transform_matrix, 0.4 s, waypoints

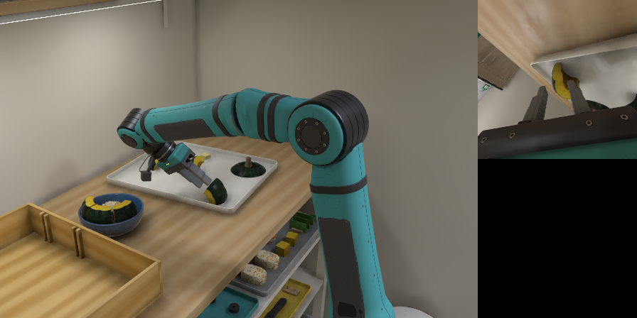R 628 -49 69, -50 -52 -69, 84 -11 -53, 37. Base. Camera -240 724 668, 63 -66 -42, -72 -69 1
matrix: -0.197 0.844 -0.499 0.628 0.848 -0.109 -0.519 -0.049 -0.492 -0.525 -0.694 0.069; gripper: 0.037
base: 0.000 0.000 0.000

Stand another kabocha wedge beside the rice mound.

matrix: -0.190 0.842 -0.504 0.607 0.849 -0.116 -0.515 -0.071 -0.492 -0.526 -0.693 0.037
